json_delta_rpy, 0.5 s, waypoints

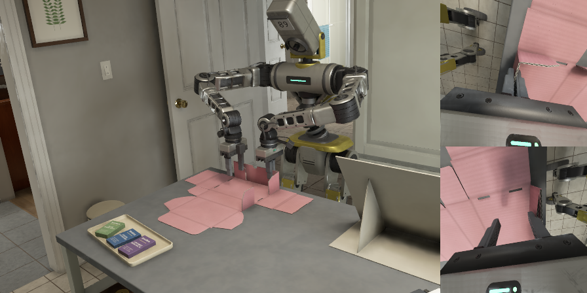R 440 -85 922, 1 -1 -100, -100 -2 -1, 59. L 390 51 910, 0 0 -100, 100 1 0, 3. Base. Camera 1630 1032 1561, -67 -67 -31, -68 72 -9

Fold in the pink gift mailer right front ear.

{"right": {"position": {"x": 77.5, "y": -9.3, "z": 0.0}, "rotation": {"roll": 0.8, "pitch": 0.3, "yaw": 0.2}, "grip": 0.18}, "left": {"position": {"x": 0.9, "y": -0.6, "z": 0.5}, "rotation": {"roll": -0.1, "pitch": 0.0, "yaw": 0.6}, "grip": 0.00}, "base": {"forward": 0.1, "left": -0.1, "turn_left": 0.0}}
